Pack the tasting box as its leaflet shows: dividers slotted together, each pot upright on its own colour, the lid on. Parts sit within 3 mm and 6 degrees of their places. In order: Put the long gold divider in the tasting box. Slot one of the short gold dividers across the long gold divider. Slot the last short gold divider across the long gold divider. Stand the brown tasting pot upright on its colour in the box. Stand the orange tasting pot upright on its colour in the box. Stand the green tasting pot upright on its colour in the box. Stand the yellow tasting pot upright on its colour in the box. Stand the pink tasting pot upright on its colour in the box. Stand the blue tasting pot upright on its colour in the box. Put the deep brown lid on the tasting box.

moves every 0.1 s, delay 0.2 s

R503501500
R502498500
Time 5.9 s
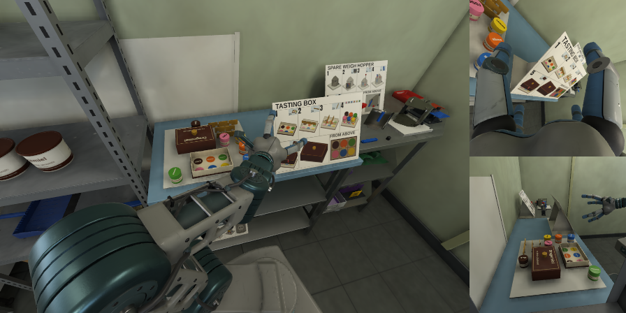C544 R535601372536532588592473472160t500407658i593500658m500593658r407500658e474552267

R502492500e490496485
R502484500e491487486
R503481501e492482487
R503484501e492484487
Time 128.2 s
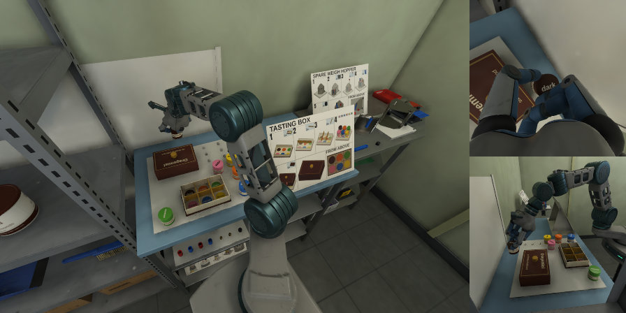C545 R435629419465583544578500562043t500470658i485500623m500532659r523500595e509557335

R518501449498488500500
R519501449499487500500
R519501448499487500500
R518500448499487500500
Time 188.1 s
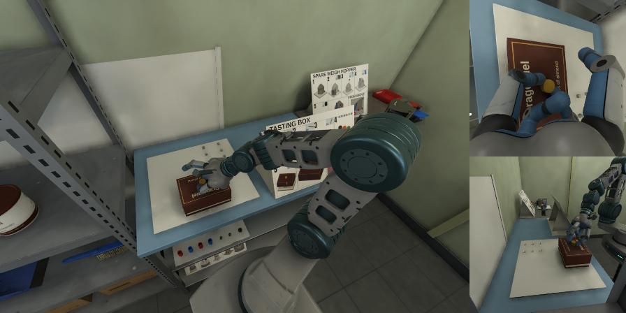C545 R472642357441577524535498593020t500481657i583500658m500520659r524500598e556550301

R501507498
R501506498
R501506498
R501504499
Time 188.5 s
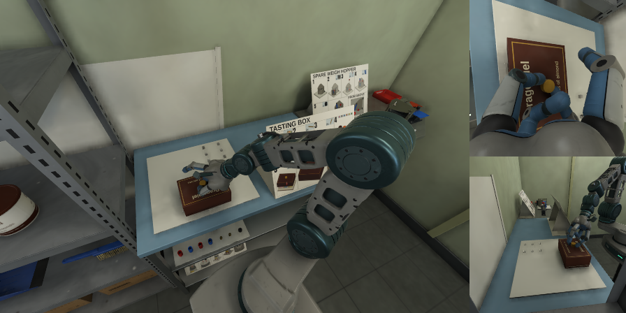C545 R472645357441577524535498594020t500481657i583500658m500520659r524500598e555550302

Re491502506
hold
hold
Rt500502500m500497498
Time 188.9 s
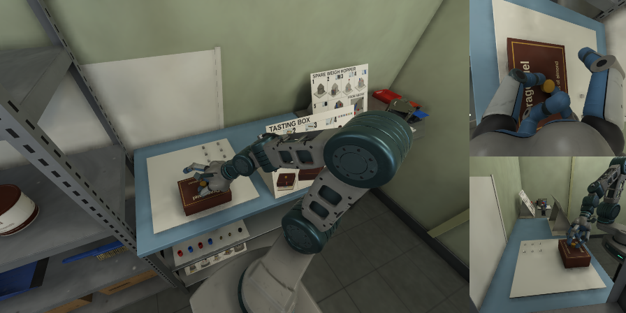C545 R472645357441577524535498594020t500481657i583500658m500520659r524500598e554550302

Rt500503501m500495497
Rt500500501m500503499
Rt500493498m500505499
Rt500493498m500505499
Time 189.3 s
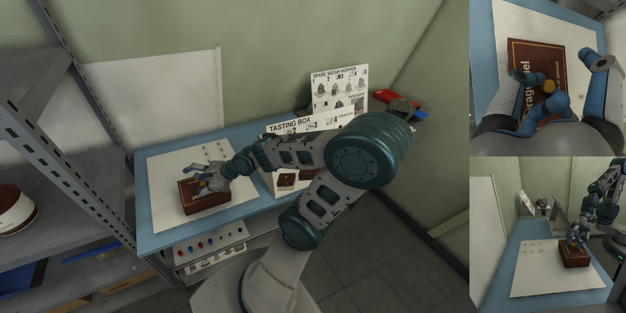C545 R472645357441577524535498593022t500481659i583500658m500522659r524500598e554550302

Rt500493498m500505499
Rt500491499m500505499
Rt500488501m500506500
Rt500489501m500506500
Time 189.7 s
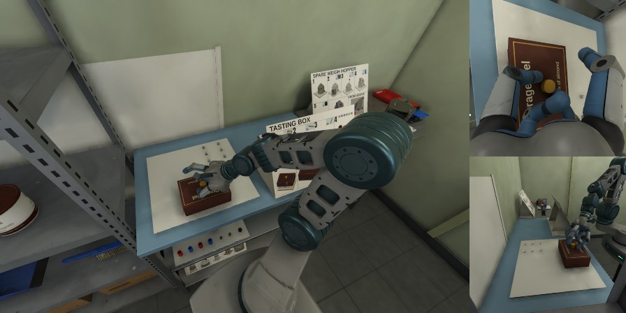C545 R472645357441577524535498593037t500472656i583500658m500528657r524500598e554550302

Rm500507500
Rm500507500
Rm500506500
hold
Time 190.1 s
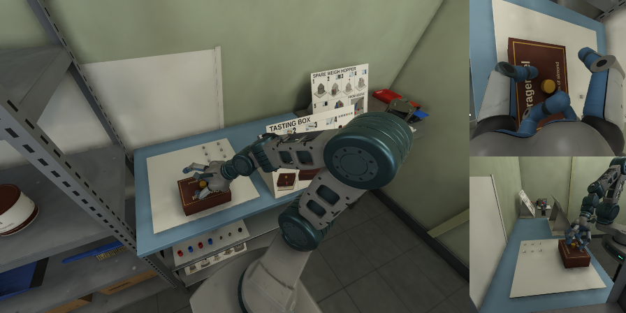C545 R472645357441577524535498593055t500461657i583500658m500535657r524500598e554550302

hold
R501487499t500487500i470500500m500514500r481500533
R501472499t500475501i481500500m500526500r430500559
R501460498t500465500i498500499m500535500r403500554e510499492
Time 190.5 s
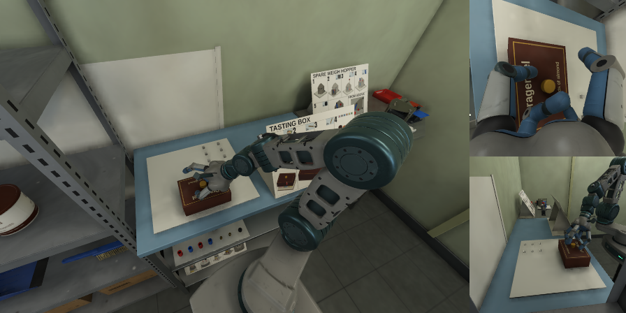C545 R472643357441577524535498593064t500458657i578500658m500541658r522500604e555550301

R500454499t500464500i523500499m500539500r404500530
R501452498t500472500i527500500m500532500r436500506
R500455499i520500499m500521499
R500462499t500491499r484500497
